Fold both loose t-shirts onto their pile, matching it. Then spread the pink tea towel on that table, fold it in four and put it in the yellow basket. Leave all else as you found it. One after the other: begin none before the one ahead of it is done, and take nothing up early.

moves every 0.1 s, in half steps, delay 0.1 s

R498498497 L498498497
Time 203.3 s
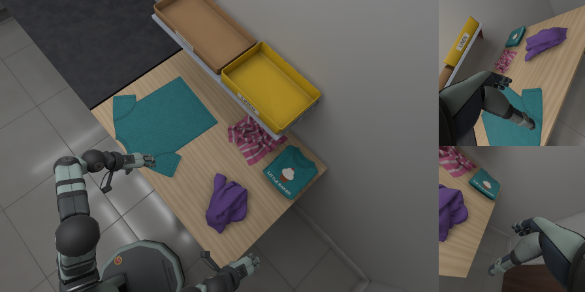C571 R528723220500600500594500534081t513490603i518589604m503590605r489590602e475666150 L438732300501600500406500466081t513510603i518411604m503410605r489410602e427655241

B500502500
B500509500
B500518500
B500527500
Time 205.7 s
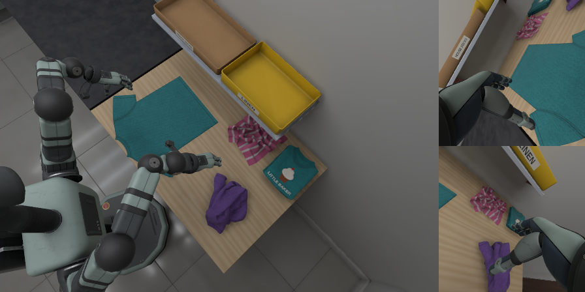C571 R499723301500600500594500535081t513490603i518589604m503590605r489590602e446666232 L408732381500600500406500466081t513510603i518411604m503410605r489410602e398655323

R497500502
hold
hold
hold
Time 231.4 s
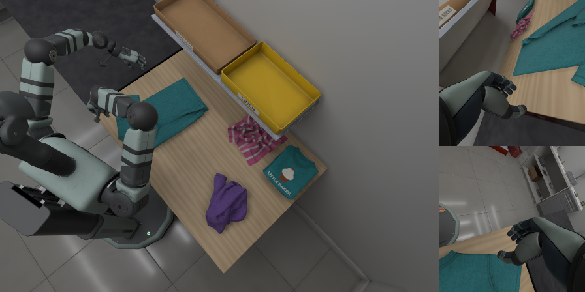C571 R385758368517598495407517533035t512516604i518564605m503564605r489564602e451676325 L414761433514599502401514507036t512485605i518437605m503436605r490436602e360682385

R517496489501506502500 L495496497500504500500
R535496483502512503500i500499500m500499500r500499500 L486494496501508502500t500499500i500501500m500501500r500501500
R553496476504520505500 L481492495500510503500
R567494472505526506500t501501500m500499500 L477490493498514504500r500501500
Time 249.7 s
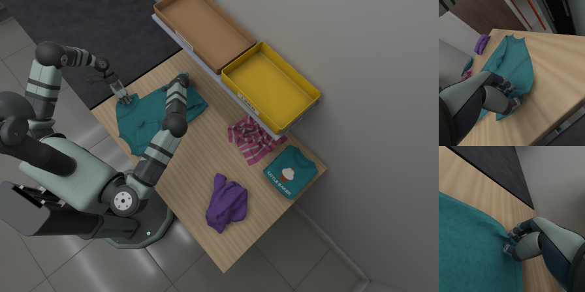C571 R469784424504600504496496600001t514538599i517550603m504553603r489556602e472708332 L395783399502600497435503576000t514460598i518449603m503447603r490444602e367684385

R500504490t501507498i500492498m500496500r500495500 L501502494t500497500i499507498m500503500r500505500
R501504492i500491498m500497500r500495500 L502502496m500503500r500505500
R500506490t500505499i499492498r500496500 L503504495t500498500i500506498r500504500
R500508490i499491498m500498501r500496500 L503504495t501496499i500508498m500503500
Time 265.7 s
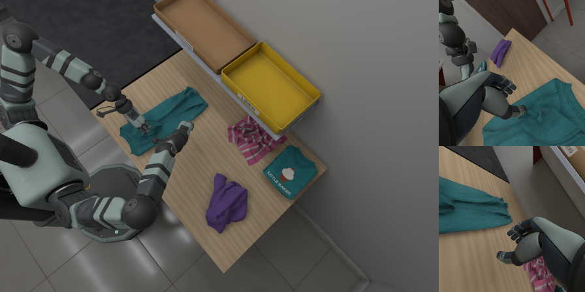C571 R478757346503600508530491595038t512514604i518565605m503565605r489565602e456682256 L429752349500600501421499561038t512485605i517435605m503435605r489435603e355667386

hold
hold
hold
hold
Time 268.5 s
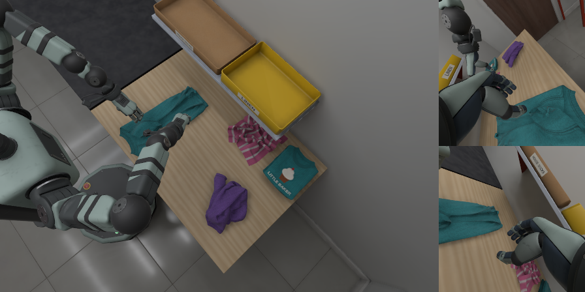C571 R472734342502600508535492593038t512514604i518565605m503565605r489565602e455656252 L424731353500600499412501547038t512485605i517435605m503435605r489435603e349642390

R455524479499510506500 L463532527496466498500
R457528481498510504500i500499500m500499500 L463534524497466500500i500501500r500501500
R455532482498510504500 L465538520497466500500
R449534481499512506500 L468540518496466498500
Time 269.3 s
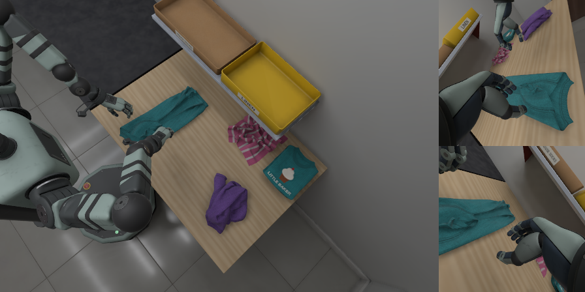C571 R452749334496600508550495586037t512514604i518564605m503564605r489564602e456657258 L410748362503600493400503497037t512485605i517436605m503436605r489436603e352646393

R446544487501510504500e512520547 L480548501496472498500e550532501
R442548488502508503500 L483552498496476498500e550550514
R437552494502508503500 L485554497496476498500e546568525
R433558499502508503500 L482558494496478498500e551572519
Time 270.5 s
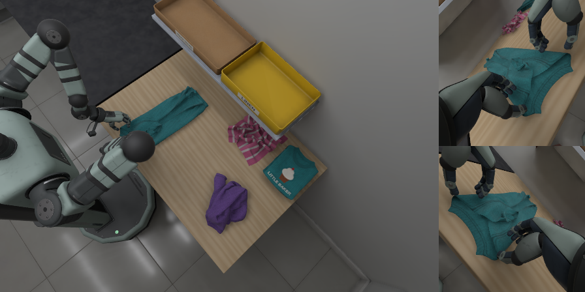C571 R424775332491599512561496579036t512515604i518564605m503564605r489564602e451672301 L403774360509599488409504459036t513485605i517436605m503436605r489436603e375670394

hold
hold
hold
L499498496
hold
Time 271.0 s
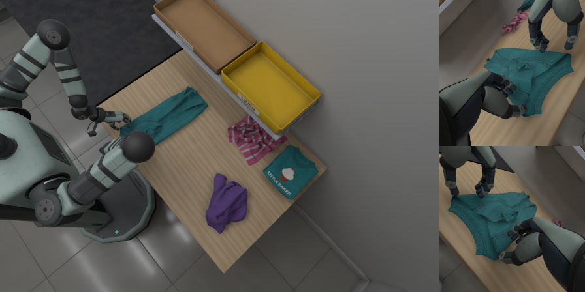C571 R424774332491599512561496579036t512515604i518564605m503564605r489564602e451672301 L403774360509599488409504459036t513485605i517436605m503436605r489436603e376670394

hold
hold
hold
R497510500 L500510500502500499500
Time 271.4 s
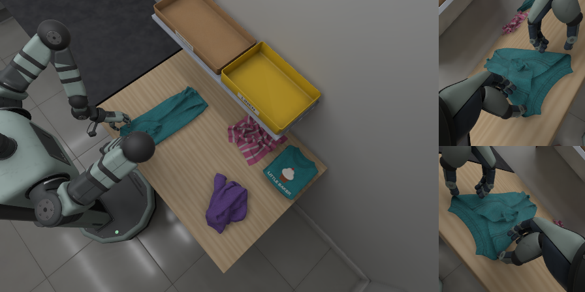C571 R424775332491599512561496579036t512515604i518564605m503564605r489564602e451672301 L403774360509599489409504459036t513485605i517436605m503436605r489436603e376670393

R497522502 L503522500
R497528505502500499500 L504526502502500499500
R495526504 L502524503502500499500
R496514501 L501514502
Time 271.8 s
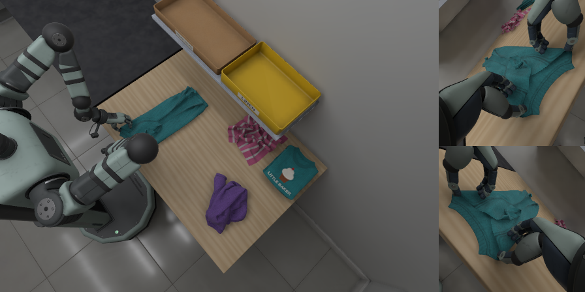C571 R424781333492599512561496579036t512515604i518564605m503564605r489564602e453679301 L404780361510599490409505459036t513485605i517436605m503436605r489436603e376676396

R497502500502500499500 L499504498
hold
L498498497
hold
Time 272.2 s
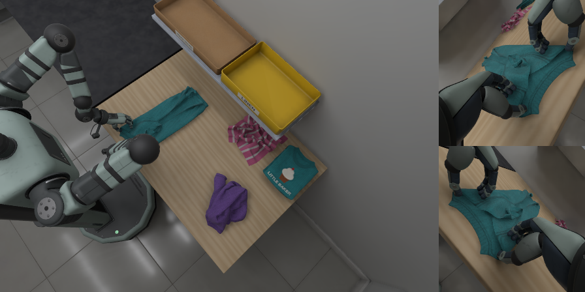C571 R424781333492599513561495579036t512515604i518564605m503564605r489564602e453679301 L404780361510599490409505460036t513485605i517436605m503436605r489436603e375677397

R497500500
L500502497
R497502500
R497504500 L499504498
R497504500 L499504498
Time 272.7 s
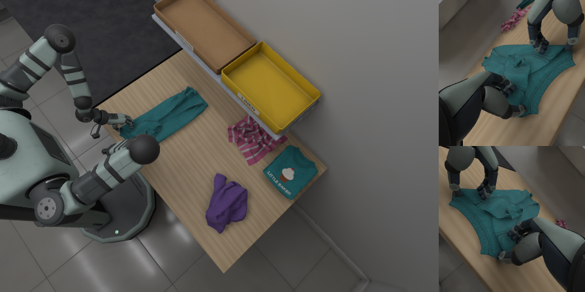C571 R424781334492599513561495579036t512515604i518564605m503564605r489564602e453680301 L404781361510599490409505460036t513485605i517436605m503436605r489436603e376678397

R496504501 L500504497
L499504496
R496502498 L499504496
R496504498
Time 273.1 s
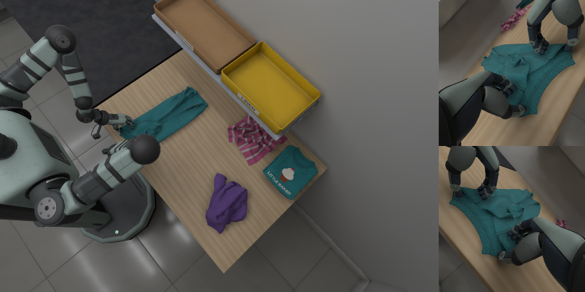C571 R424782334492599513561495579036t512515604i518564605m503564605r489564602e453681302 L404782361510599490409505460036t513485605i517436605m503436605r489436603e376679397

R497504500 L499502498
R497504500 L499504498
R497504500 L499504498
L500504497
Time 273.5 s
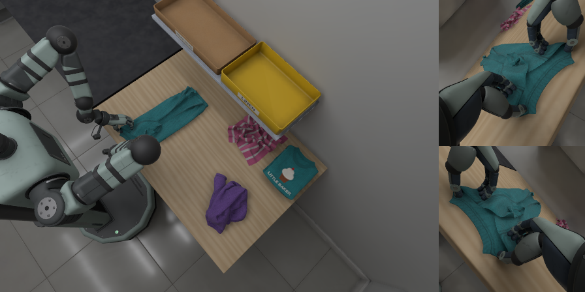C571 R424783334493599513561494579036t512515604i518564605m503564605r489564602e454682301 L404783361510599490409505460036t513485605i517436605m503436605r489436603e376680398

Rr500501500
hold
Lr500500499
Lm500499500
L498502497500500500500
Rt500502500i500499500m500499501r500499500 Lt500498500i500502500m500501500r500501500
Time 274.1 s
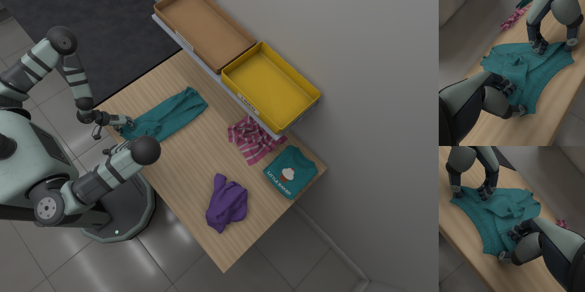C571 R424783334493599513561494579036t512515604i518564605m503563605r489564602e454682301 L404783361510599490409506459036t513485605i517436605m503437605r490436602e376681397

Rt500504500i500498500m500499500r500496500 L500502497t500495499i500503499r500505501
R497502502t501513498i500493499m500497500r500495500 L502502499t500488498i500507499m500503500r500506501
Rt502522494i500487497m500494498r500495500 L502502499t501479495i500511498m500506499r500506500
R498502501t503528490i499483496m500491498r500495500 L500504497t502474491i500515496m500508498r500505500
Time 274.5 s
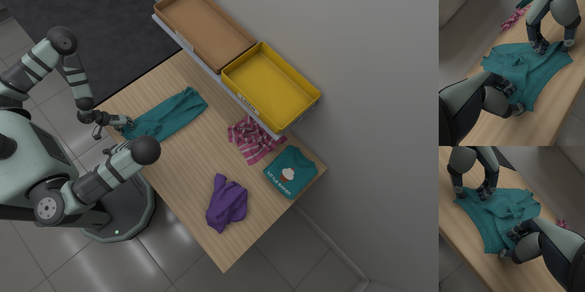C571 R424783334493599513561494579012t514532601i518554603m503559604r489559602e454682302 L405783361511599490409506460013t513469602i517446604m503441604r490441602e376681397

Ri499487496m500491498r500495500 L500504497t502479492i500513496m500509498r500505500
R497502500t501510496i500492498m500493499r500494500 L500502497t501490496i500508498r500506500
R498504501t500506498m500495500r500494500 Lt501496499r500505500
Ri500493498r500495500 L499504498i499506499m500503501r500505500
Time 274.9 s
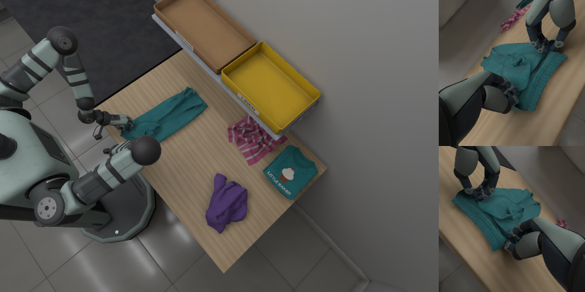C571 R425783335493599513561494579001t515538600i518550603m503552603r489553602e454682301 L405783361511599490409506460000t514461599i518450603m503449603r490446602e376681397

R497502500t500505499i500493499m500496500r500496500 L500504497t500498500r500505500
R498504501t500507497i499492498r500496500 L500504497t500496499i499507498m500502500
R498504501t500509497i499491497m500496499 L499504498m500502500r500504500
Rt500512496i499490497m501495499r500497500 L500504500t501493498i500509498m500503500r500503499
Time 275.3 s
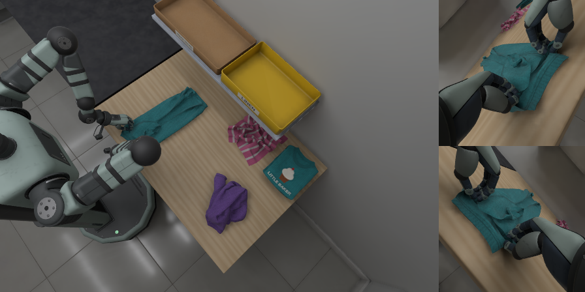C571 R425783335493599513561494579000t514537601i517550604m503551604r489550602e454682301 L406783361511599490409506460000t513461600i517450604m503451603r490450602e376681397

R497504500t501513494i500489496r500497500 Lt502490495i500511496m500504499r500504499
R498502501t501516492i500486495m500494498 L502504499t502486494i500513495m501504499r500504499
R498504501t502518491i500485494m500492498r500497500 Lt502484492i499515494m501505498
R498504501t502519490m500492497 L502504499t502483491
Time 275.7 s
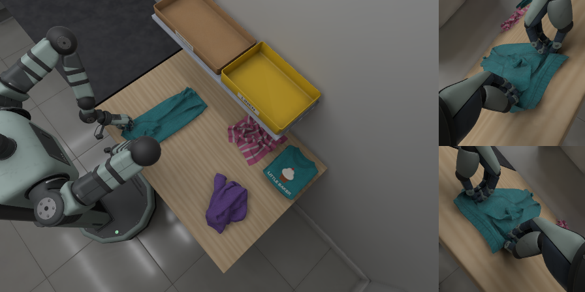C571 R425783336493599513561494579000t515537601i517550605m503550604r489548602e454681301 L407783362511599490409506460000t514461600i518451604m504452603r489453601e376680397

R498504501i499484493r500497500 Li499516494m500505498r500502499
R498504501t501520489m501492497 L500504500i500516493
Lt503482490m500506498
Li500516493
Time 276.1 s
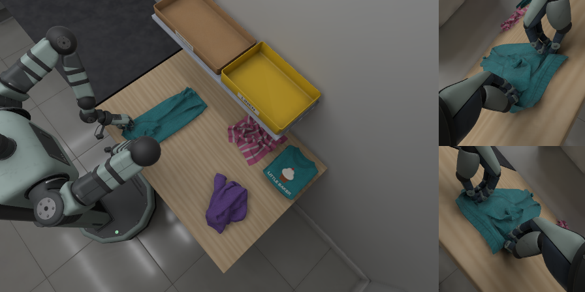C571 R426783336493599513561494579000t514537601i516550605m504549604r489546602e454681300 L407783362511599490409506460000t513461601i517451605m503453603r489454601e376680398

Ri501483493
Lt503481490
hold
R497504500t501521489r500498500 Li500517493
hold
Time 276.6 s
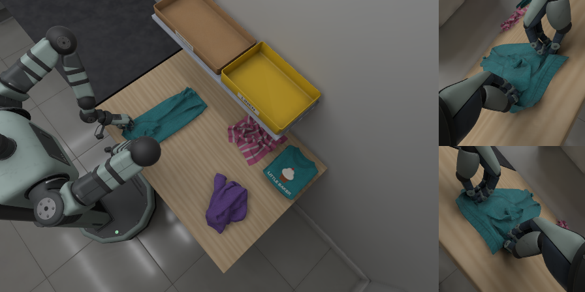C571 R426783336493599513561494579000t516537602i519549605m504548604r489545602e454681300 L407783362511599490409506460000t514460601i519452605m503453603r489454601e376680398

Ri498483493m500492497 Lm500506498
Lm500507498
Lt502481490
Rt500522488i496483492m500492496r500498500 L499504498i493513494
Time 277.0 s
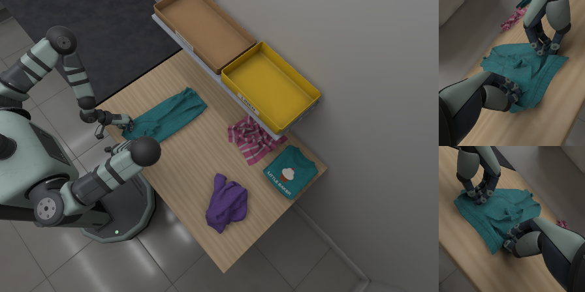C571 R426783336493599513561494579000t516537602i521549605m504548605r489545602e454681300 L407783362511599490409506460000t514460601i523455604m503454604r489454600e376680398

hold
Ri497482492 Li495515493
Lt504481489i499518492m502507497
hold
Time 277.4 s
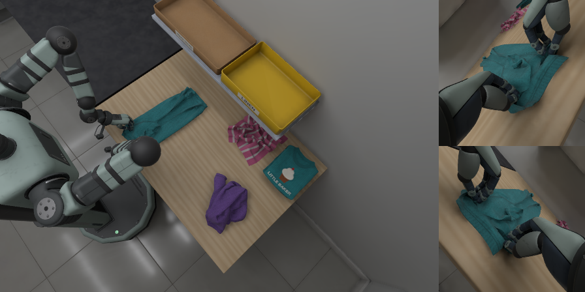C571 R426783336493599513561494579000t514537602i517549605m503548604r489544602e454681300 L407783362511599490409506460000t513459601i518452606m503454604r489454600e376680397

hold
hold
Lm500508497
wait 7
R500492500 L503492500
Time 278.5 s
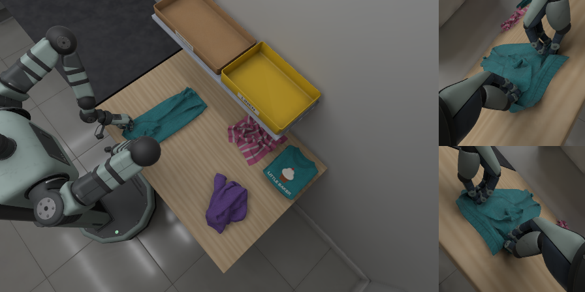C571 R426783336493599513561494579000t515537602i517549605m503548604r489544602e454681300 L407783362511599490409506460000t514459601i521454605m503454604r489454600e376680397

R505478503 L505480503
R508468507 L509468505
R508464507 L508462507
R509460508 L509460508
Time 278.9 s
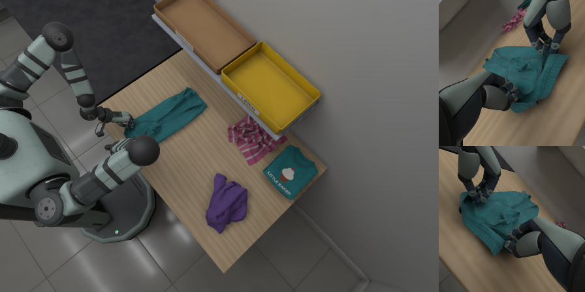C571 R428776338492599513561495579000t514537602i517549605m503548604r489543602e453675299 L409776364510599490409505460000t514459601i521454605m503453605r489455600e374673396

R512458511 L513458510
R516458513 L517456512
R518460513 L518458513
R512474508 L512474508
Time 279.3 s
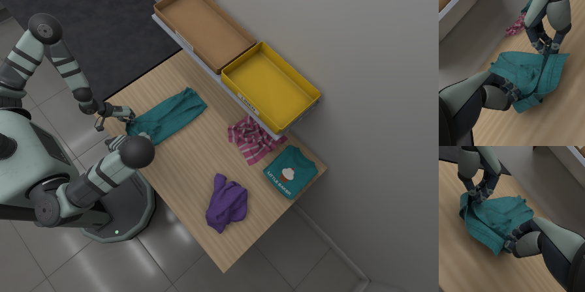C571 R432768341492599513561495579000t514537602i517549605m503548604r489543602e452665294 L413768366510599490409505459000t514459601i521454605m503453605r489455600e370664395

R502490503
R497498500
hold
hold
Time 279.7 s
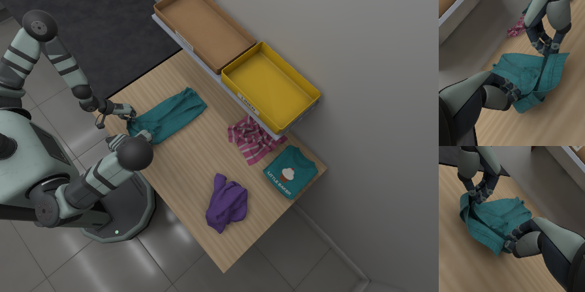C571 R432767341492599513561495579000t514537602i517549605m503548604r489543602e452664293 L413767367510599490409505459000t514459601i521454605m503453605r489455600e369663395

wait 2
R500500497
hold
R499500498
hold
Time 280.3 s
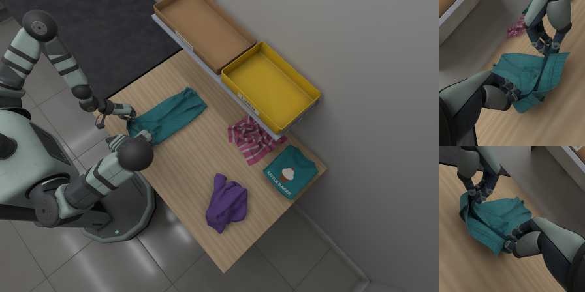C571 R432767341492599513561495579000t514537602i517549605m503548604r489543602e452664293 L413767366510599490409505459000t514459601i521454605m503453605r489455600e369663395

hold
R509478508 L511478507502500499500
R519456518500500497500 L522456518
R526450523 L527450524
R529454523 L528454526
